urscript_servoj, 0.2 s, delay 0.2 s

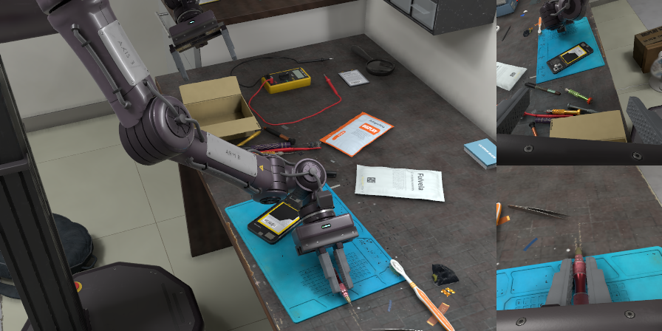R joints 19 29 -53 51 39 -78 -85, 439 -491 23, -2 -83 -56, -100 2 1, 14. L joints 69 63 -114 112 -10 21 -156, 370 62 214, 4 -87 -50, -94 13 -30, 110. Torso joints 864. Camera 67 -1123 863, 24 75 -61, 94 -34 -4
servoj([0.3250, 0.5093, -0.9230, 0.8886, 0.6734, -1.3633, -1.4905]) # right
rq_move(222) # right
servoj([1.2018, 1.0976, -1.9964, 1.9542, -0.1803, 0.3594, -2.7287]) # left
rq_move(0) # left
set_torso([0.864])

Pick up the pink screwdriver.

servoj([0.1919, 0.5738, -0.6263, 1.2499, 0.6446, -1.5166, -1.5989]) # right
rq_move(255) # right
